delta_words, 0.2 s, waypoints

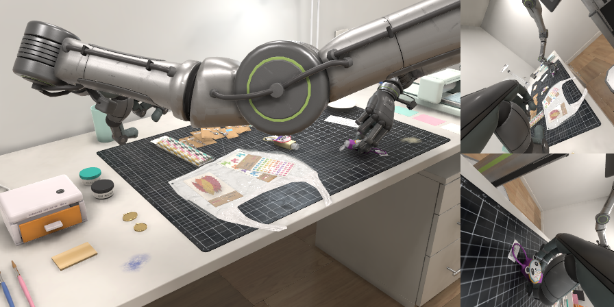R 363 584 1237, -63 78 0, -6 -5 -100, 33, tips 18 28 148, 28 80 149, 7 78 149, -12 51 66, -26 50 60. L -160 327 773, 0 92 38, -67 29 -69, 21, tips 20 -29 128, 20 -83 130, 8 -52 88, -12 -48 79, -25 -46 71. Camera 611, -1 44 90, 100 2 0

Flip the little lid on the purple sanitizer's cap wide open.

R right 0 open 4t500497500i500503500m500503500r500500500l500500501 L right 0 close 1t500501500i500500500m500500500r499500500l500500500
